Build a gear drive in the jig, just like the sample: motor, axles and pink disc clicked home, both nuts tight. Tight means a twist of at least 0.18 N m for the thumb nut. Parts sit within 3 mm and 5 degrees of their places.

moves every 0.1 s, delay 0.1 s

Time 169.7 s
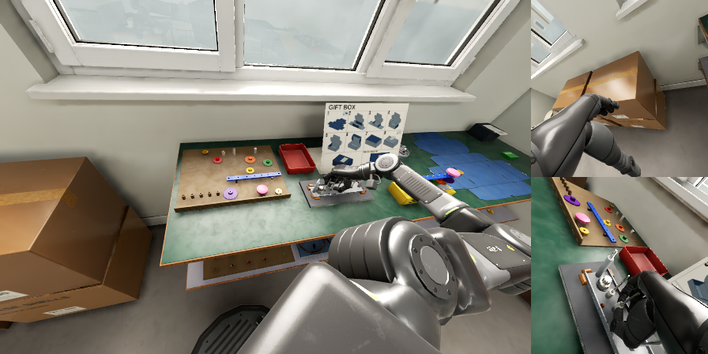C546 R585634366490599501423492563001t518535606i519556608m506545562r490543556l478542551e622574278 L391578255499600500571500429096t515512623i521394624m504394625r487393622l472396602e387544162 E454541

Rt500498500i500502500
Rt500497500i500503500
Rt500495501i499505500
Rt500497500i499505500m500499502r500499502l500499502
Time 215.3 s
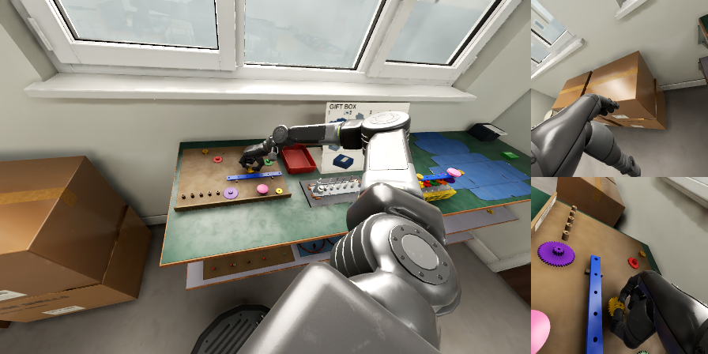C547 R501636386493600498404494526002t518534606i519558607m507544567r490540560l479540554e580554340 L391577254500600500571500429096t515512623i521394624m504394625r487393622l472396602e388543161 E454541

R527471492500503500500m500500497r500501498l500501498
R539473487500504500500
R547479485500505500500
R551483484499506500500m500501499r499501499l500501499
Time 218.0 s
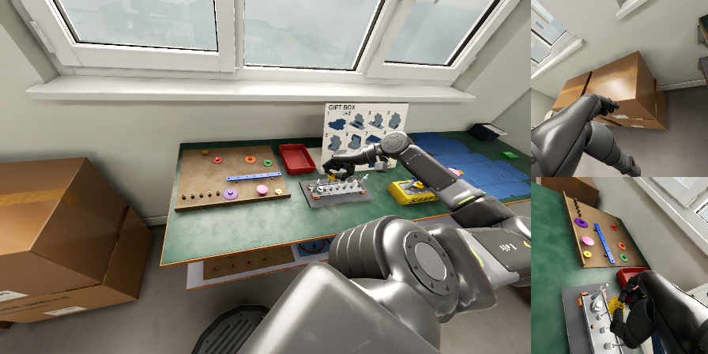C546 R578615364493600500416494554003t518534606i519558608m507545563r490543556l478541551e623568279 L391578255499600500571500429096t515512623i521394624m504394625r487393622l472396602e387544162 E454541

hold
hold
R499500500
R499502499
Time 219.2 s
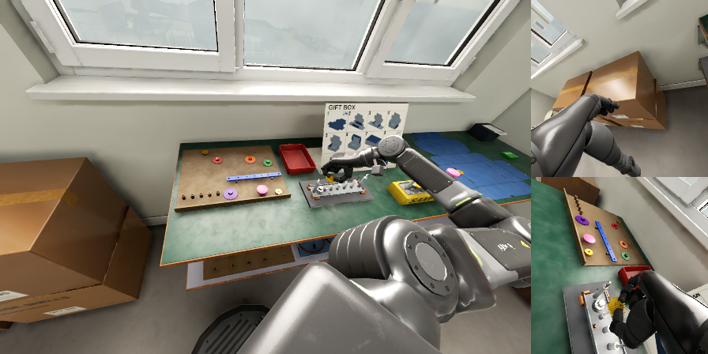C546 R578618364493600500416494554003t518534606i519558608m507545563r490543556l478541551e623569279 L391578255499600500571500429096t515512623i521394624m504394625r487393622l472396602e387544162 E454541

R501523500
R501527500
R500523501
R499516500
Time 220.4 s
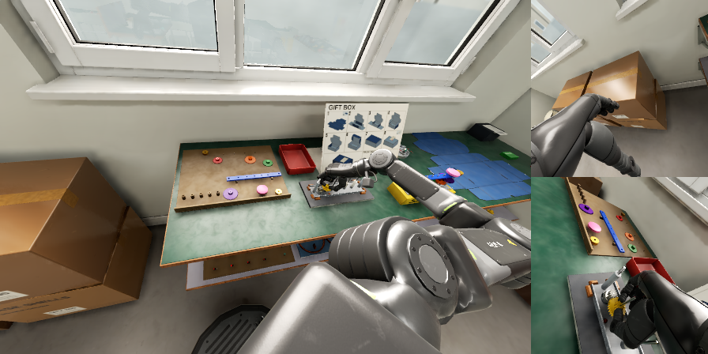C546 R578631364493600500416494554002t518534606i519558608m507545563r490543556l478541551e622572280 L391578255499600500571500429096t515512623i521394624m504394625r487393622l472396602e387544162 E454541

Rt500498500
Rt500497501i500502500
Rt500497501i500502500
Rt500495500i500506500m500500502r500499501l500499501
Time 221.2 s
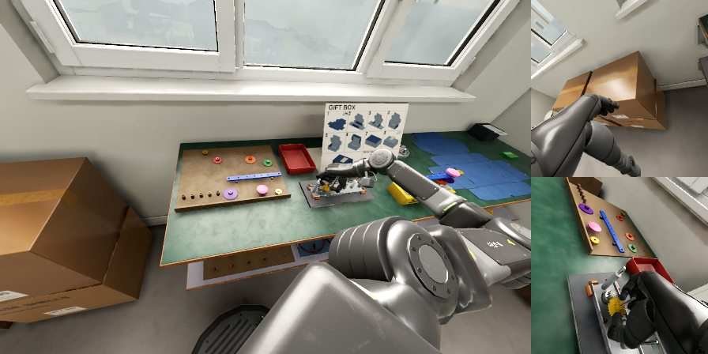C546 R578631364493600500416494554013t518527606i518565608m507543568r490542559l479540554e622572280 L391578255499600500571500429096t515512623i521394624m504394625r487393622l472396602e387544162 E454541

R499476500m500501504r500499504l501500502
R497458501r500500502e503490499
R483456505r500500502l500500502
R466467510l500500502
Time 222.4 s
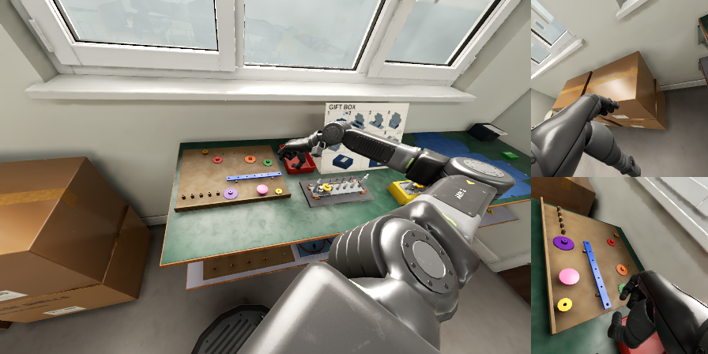C547 R535618378493600500416495554012t518528606i518566608m507544574r490540566l478539560e613559309 L391577255499600500571500429096t515512623i521394624m504394625r487393622l472396602e387544162 E454541

R446507516
R446507516
R446507517501500501500
R446506518e455488535
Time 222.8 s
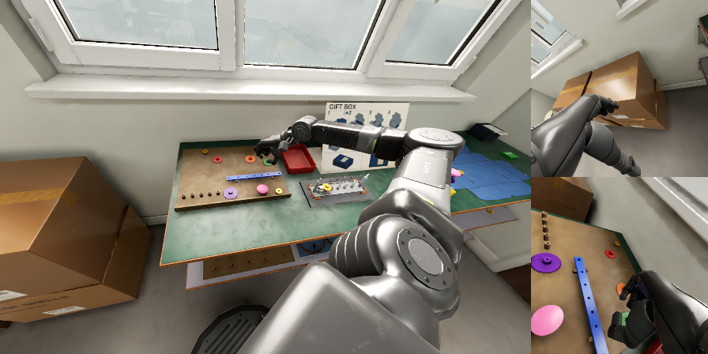C547 R512621385493600500416494554012t518528606i518566608m507544574r490540566l478539560e599554327 L391577255499600500571500429096t515512623i521394624m504394625r487393622l472396602e388544162 E454541

R446506517
R446505517
R446508516
R448507517
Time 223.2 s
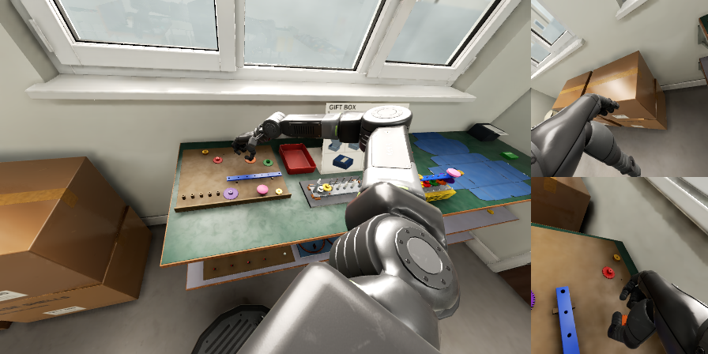C547 R489625393493600500416494554012t518528606i518566608m507544574r490540566l478539560e578551341 L391578255500600500571500429096t515512623i521394624m504394625r487393622l472396602e388544162 E454541

R449508517e446505515
R453510515e447507511
R465514511e458510506
R478515507
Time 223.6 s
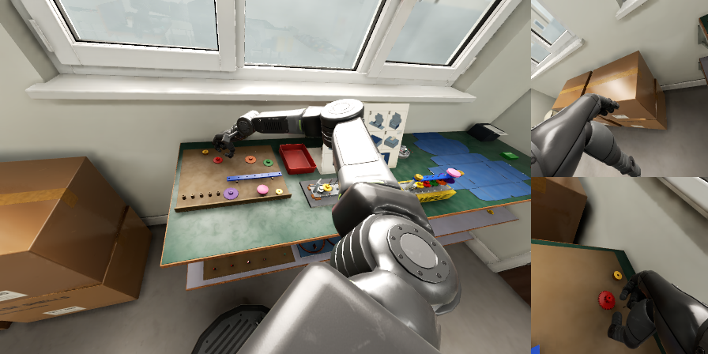C547 R471628399493600500416494554012t518528606i518566608m507544574r490540566l478539560e556553347 L391578255500600500571500429096t515512623i521394624m504394625r487393622l472396602e388544161 E454541

R491510504
R498503502
hold
hold
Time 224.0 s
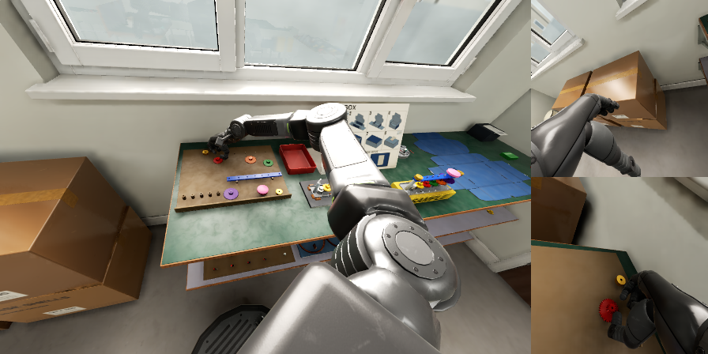C547 R465633401493600500416494554012t518528606i518566608m507544574r490540566l478539560e548556348 L391578255500600500571500429096t515512623i521394624m504394625r487393622l472396602e388544161 E454541

hold
hold
R501498499
R502497499
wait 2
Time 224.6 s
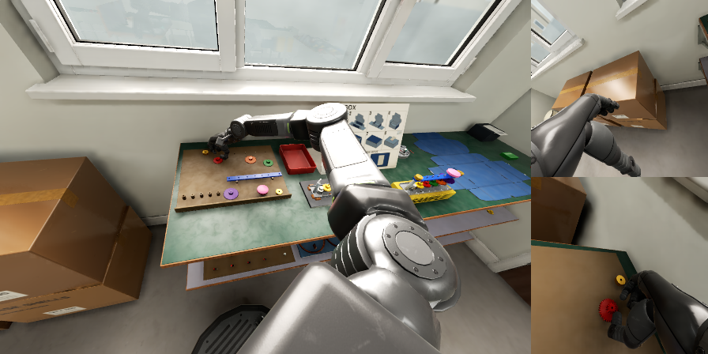C547 R465633401492600500416493554012t518528606i518566608m507544574r490540566l478539560e549556348 L391578255500600500571500429096t515512623i521394624m504394625r487393622l472396602e388544161 E454541

hold
R499505497
R497511495
R498513495
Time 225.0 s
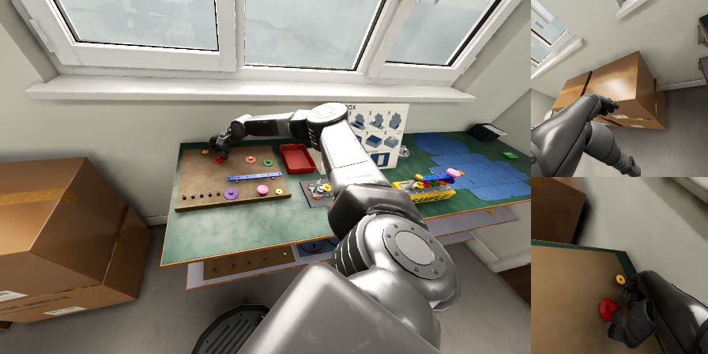C547 R465633401492600500416493554012t518528606i518566608m507544574r490540566l478539560e549556348 L391578255500600500571500429096t515512623i521394624m504394625r487393622l472396602e388544161 E454541

R500510498
R500505499
hold
hold
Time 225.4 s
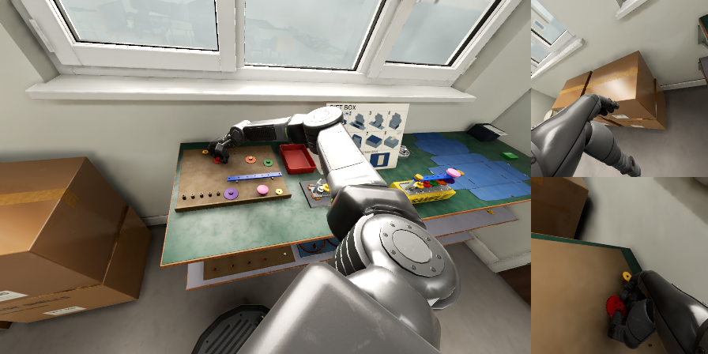C547 R464638400492600500416493554012t518528606i518566608m507544574r490540566l478539560e547559348 L391578255500600500571500429096t515512623i521394624m504394625r487393622l472396602e388544161 E454541

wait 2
Rt500503501i500497500
Rt500505501i500495500
Rt500504500
R501500499t500503500i501495500
Ri501495500
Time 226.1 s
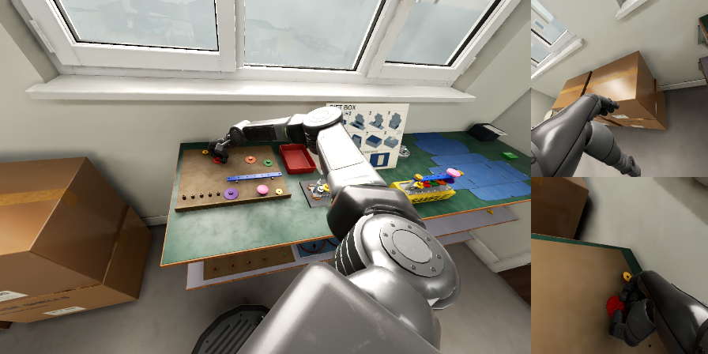C546 R464638400492600500416494554006t517532606i518562608m507544574r490540566l478539560e547559348 L391578255500600500571500429096t515512623i521394624m504394625r487393622l472396602e388544162 E454541

Rt500502500i501495500
Rt500498500i500499499
Rt500501499i500497498m500500499r500500499l501500499
Rt501504497i501495496m500500497r500500497l501500497
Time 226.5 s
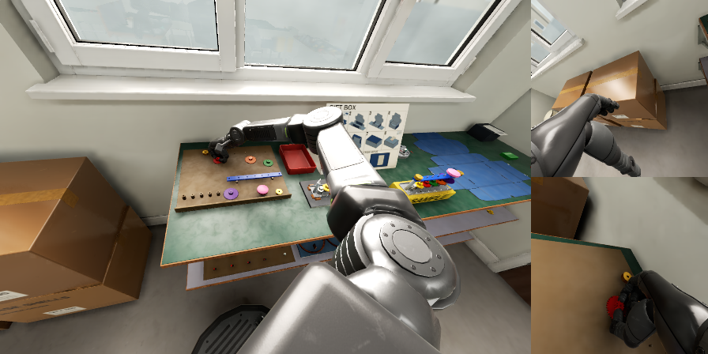C546 R464638400492600500416493554003t517533606i519559609m507544574r490540566l478539560e547559348 L391578255500600500571500429096t515512623i521394624m504394625r487393622l472396602e388544162 E454541

Rt501506497i501493496
Ri501494497m500500497r500500497l501500497
R500498499t500506498i501492497m500500497r500500497l501500498
R500496499m500500497l500500498
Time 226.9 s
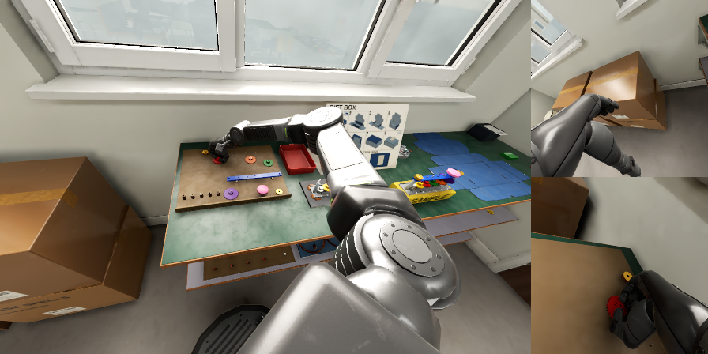C547 R464639400493600500416494554002t518534605i518558607m507544571r490540563l479539557e547559348 L391578255500600500571500429096t515512623i521394624m504394625r487393622l472396602e388544161 E454541

R500491500m500500497r500500497l500500498
R502485499
R513478496m500500497r500501497l500501498
R528474492e533480497
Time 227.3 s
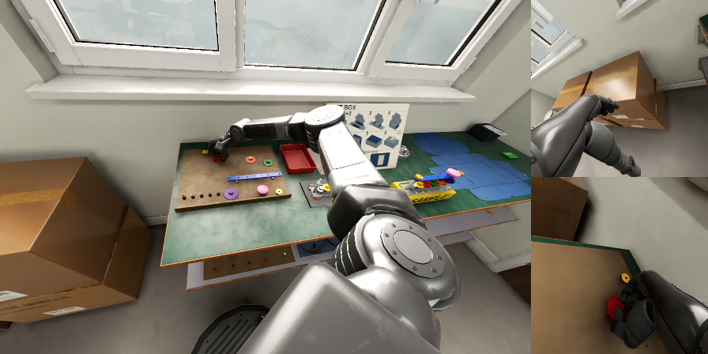C547 R464637400493600500416494554002t517534606i518558608m507544568r490540560l479539554e548557348 L391578255500600500571500429096t515512623i521394624m504394625r487393622l472396602e388544161 E454541

R541477488499501500500m500500497r500501498l500501498
R548484486
R552489485m500501498r499501498
R553490485l500501499
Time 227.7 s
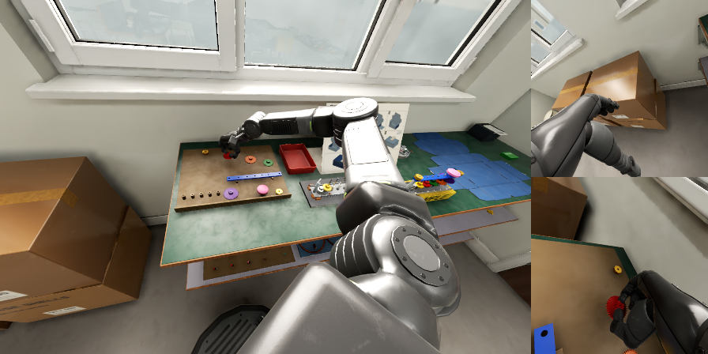C547 R479627396492600500417494555002t517534606i518558608m507544564r491541557l479541552e565551345 L391578255500600500571500429096t515512623i521394624m504394625r487393622l472396602e388544161 E454541

R552490484
R552491484
R553491484r500502500
R552490485
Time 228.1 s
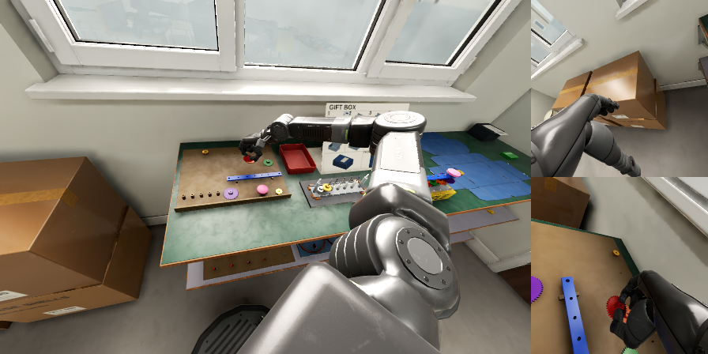C547 R501623389492600500417493555003t517534606i518558608m507545563r490542556l478542551e587552336 L391578255500600500571500429096t515512623i521394624m504394625r487393622l472396602e388544161 E454541

R553490484
R552490485e537512462
R551491485e533515460
R552491485e530516459
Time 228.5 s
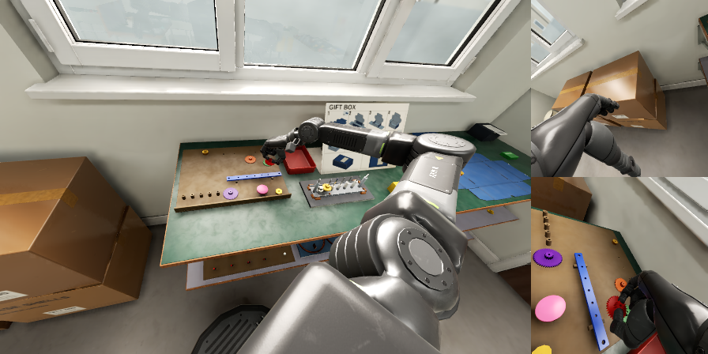C547 R523619383492600500417493555003t517534606i518558608m507545563r490543556l478542551e605556321 L391577255500600500571500429096t515512623i521394624m504394625r487393622l472396602e387544162 E454541

R551490485
R553491485
R552491485
R552491485e516512462
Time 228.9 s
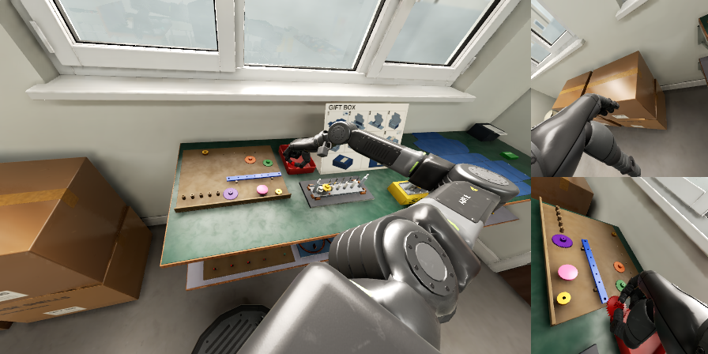C546 R542617378492600500417493555003t517534606i518558608m507545563r490543556l478542551e616562304 L391578255500600500571500429096t515512623i521394624m504394625r487393622l472396602e387544162 E454541

R551490485e512512465
R551491486
R550492486
R548495486
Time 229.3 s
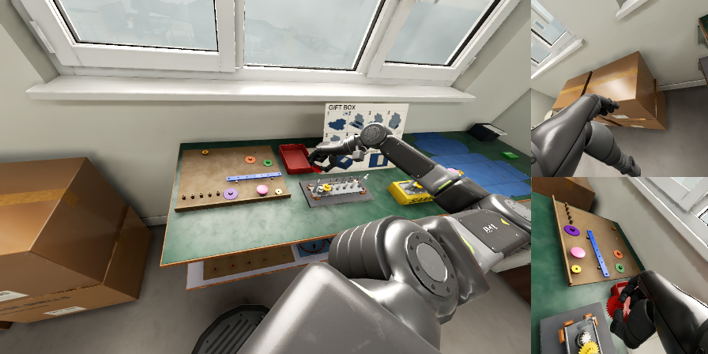C546 R564613371492600500417493555003t517534606i518558608m507545563r490543556l478542551e621567288 L391578255500600500571500429096t515512623i521394624m504394625r487393622l472396602e387544162 E454541

R540502489
R529508492
R515508496
R505505499
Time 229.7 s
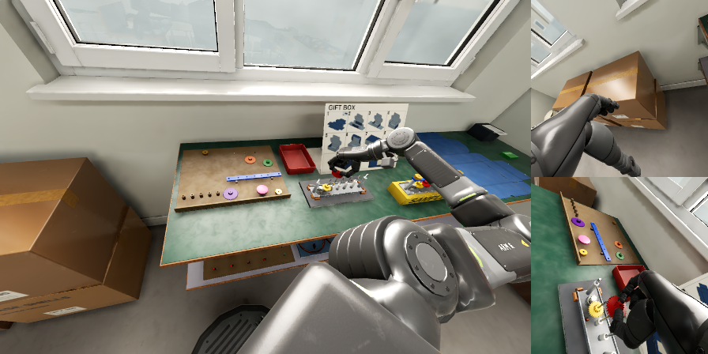C546 R584614366492600500417493555003t517534606i518558608m507545563r490543556l478542551e623569280 L391578255499600500571500429096t515512623i521394624m504394625r487393622l472396602e387544162 E454541

R499502500
hold
hold
hold
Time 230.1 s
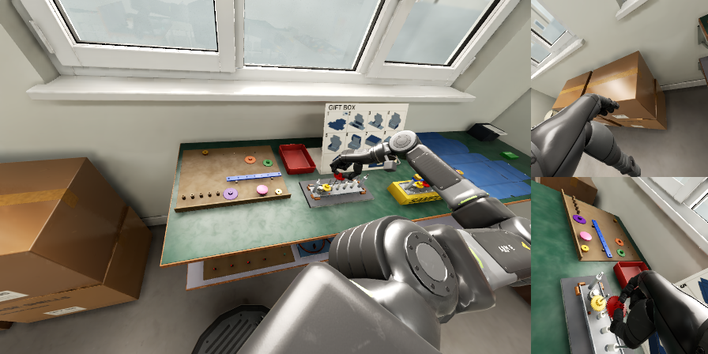C546 R585615365492600500417494555003t517534606i518558608m507545563r490543556l478542551e623569279 L391578255499600500571500429096t515512623i521394624m504394625r487393622l472396602e387544162 E454541

hold
hold
R497499500
hold
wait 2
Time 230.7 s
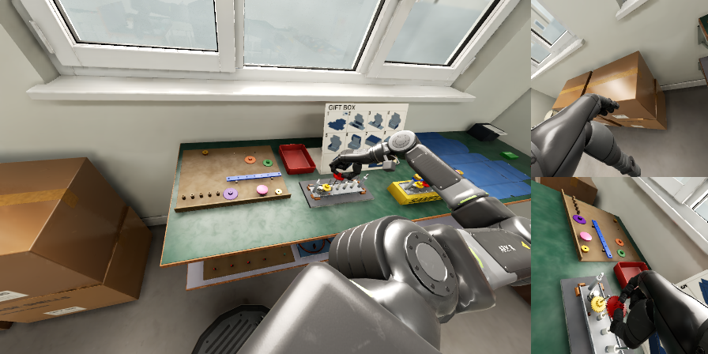C546 R585615365492600500417494555003t517534606i518558608m507545563r490543556l478542551e623569279 L391578255499600500571500429096t515512623i521394624m504394625r487393622l472396602e387544162 E454541

R499501500
R498503500e500505500
R498504500
R498504500
R499503500
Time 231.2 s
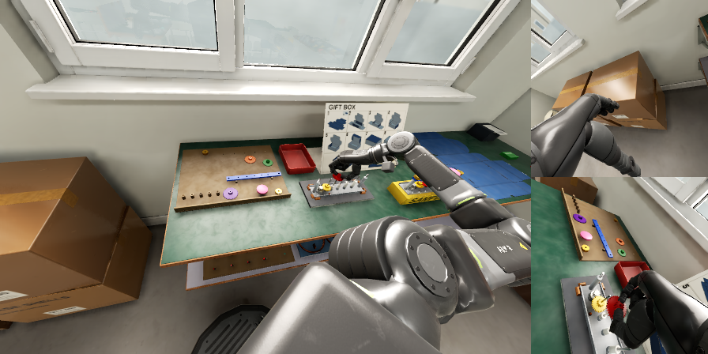C547 R585616365492600499417494555003t517534606i518558608m507545563r490543556l478542551e623570279 L391578255499600500571500429096t515512623i521394624m504394625r487393622l472396602e387544162 E454541

R499503500
R499503500
hold
hold
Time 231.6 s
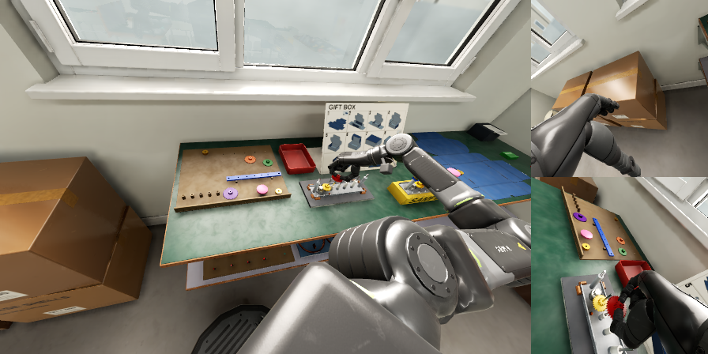C546 R584618365492600500417494555003t517534606i518558608m507545563r490543556l478542551e622570279 L391577255499600500571500429096t515512623i521394624m504394625r487393622l472396602e387544162 E454541

hold
R499509500
R500519500
R500523500
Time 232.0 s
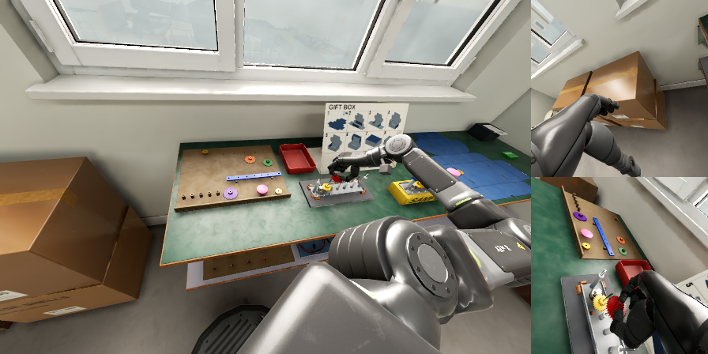C546 R585620365492600500417494555003t517534606i518558608m507545563r490543556l478542551e622571279 L391578255499600500571500429096t515512623i521394624m504394625r487393622l472396602e387544162 E454541

R500520500
R499514500
R499508500
R499503500
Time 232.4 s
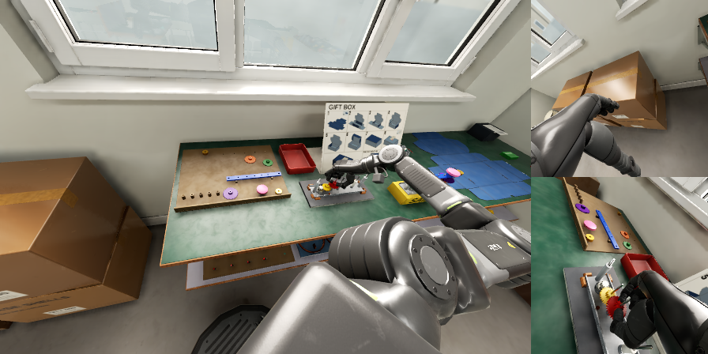C547 R585628365492600499417494555003t517534606i518558608m507545563r490543556l478542551e622573280 L391577255499600500571500429096t515512623i521394624m504394625r487393622l472396602e387544162 E454541

hold
hold
Rt501505497i501494497
Rt500502499i500498499
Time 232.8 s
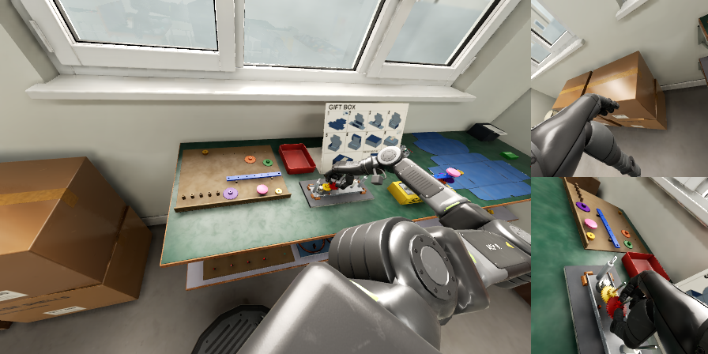C546 R585629366492600500417494555003t517534606i518558608m507545563r490543556l478542551e622573280 L391577255499600500571500429096t515512623i521394624m504394625r487393622l472396602e387544162 E454541

Rt500499500i500501500
Rt500498500
Rt500497501i500502500
Rt500497501i500502500
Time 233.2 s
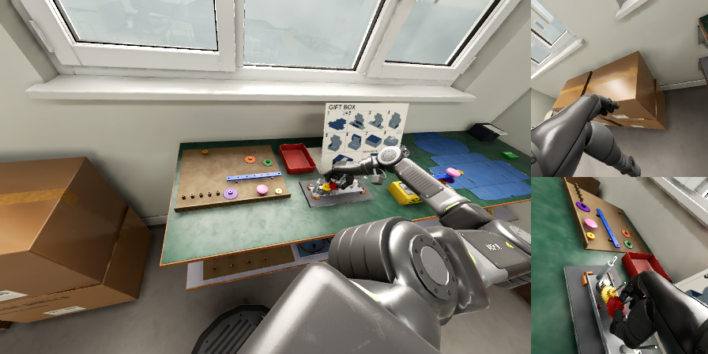C546 R585629365492600500417494555005t517532606i518559608m507545563r490543556l478542551e622573280 L391578255499600500571500429096t515512623i521394624m504394625r487393622l472396602e387544162 E454541

Rt500494500i499507499m500500502r500499501l500499501
Rt500494501m500499505r500500503l500499504
Rt500495501i499504500m500500506r500499504l500499503
Rt500499500i500501500m500500506r500497505l501499505
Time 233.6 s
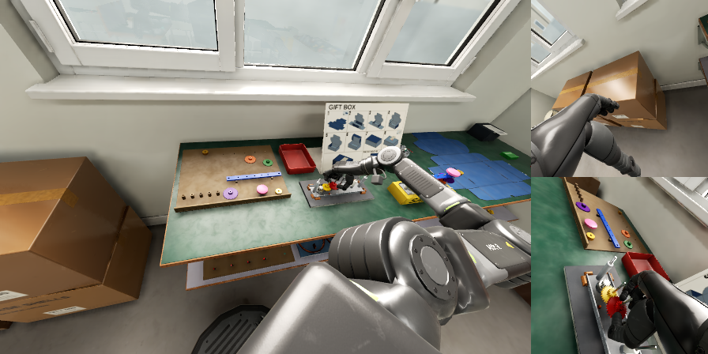C546 R585629365492600500417494555014t517526607i517565607m507544566r490543558l478541553e622573280 L391578255499600500571500429096t515512623i521394624m504394625r487393622l472396602e387544162 E454541

R499496500m499500506r500498505l501499504
R499480500r500499504l501499504
R496463502t500502500m500499503r500500502
R485462508r500500502e501489508
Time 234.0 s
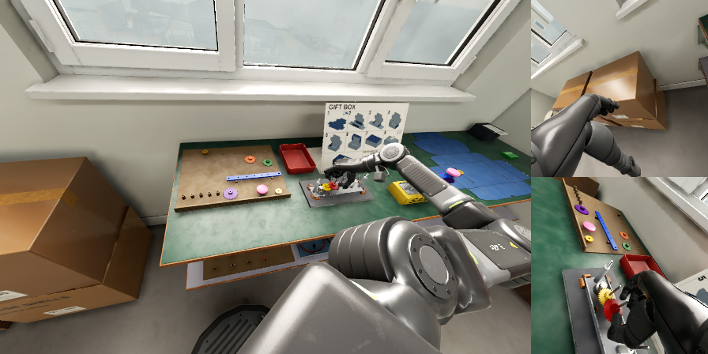C547 R585626366492600500417494555014t517526607i518566608m506544573r490541564l479539558e622572280 L391577255499600500571500429096t515512623i521394624m504394625r487393622l472396602e387544162 E454541

R472472515l500500501e498492519
R462489521e494494528
R457501525r500500501
R456507526501500500500
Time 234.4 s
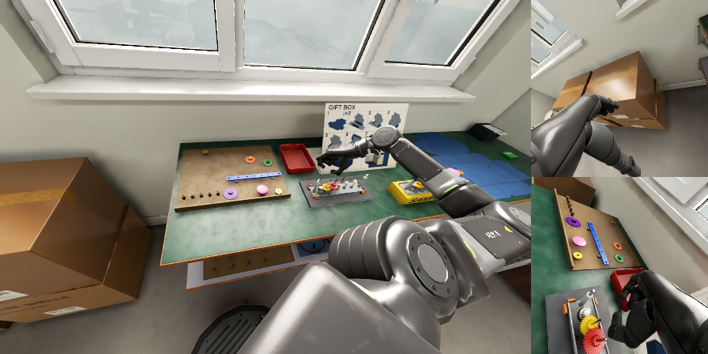C546 R575615371492600499417494555012t517528607i518566608m506543574r490541565l479539559e621568287 L391578255499600500571500429096t515512623i521394624m504394625r487393622l472396602e387544162 E454541

R456510525
R457511525
R456510525
R456510525e477490540
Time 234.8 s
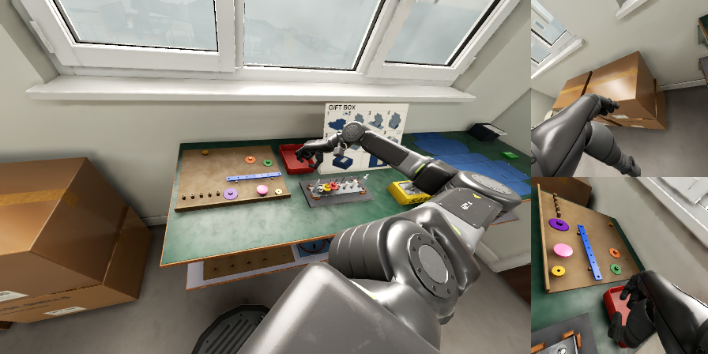C546 R556620382492600500417494555012t517528607i518566608m507543574r490541566l479539560e616564303 L391578255499600500571500429096t515512623i521394624m504394625r487393622l472396602e387544162 E454541

R456510525
R456510525
R458510524501500500500
R459513523
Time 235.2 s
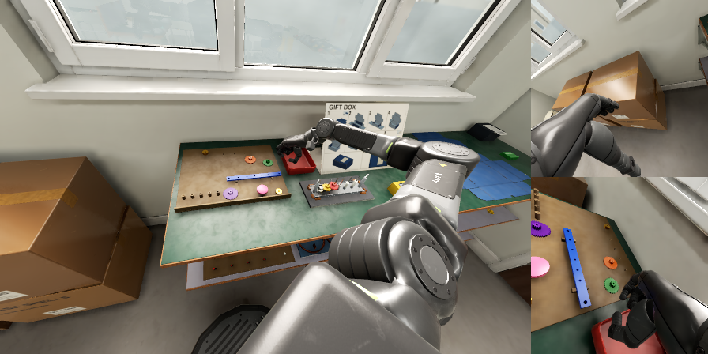C547 R538624393492600500417494555012t517528607i518566608m507543574r490541566l479539560e605558320 L391578255499600500571500429096t515512623i521394624m504394625r487393622l472396602e387544162 E454541

R463515521
R472516515e469497522
R483515509e480503514
R493510503e489502508
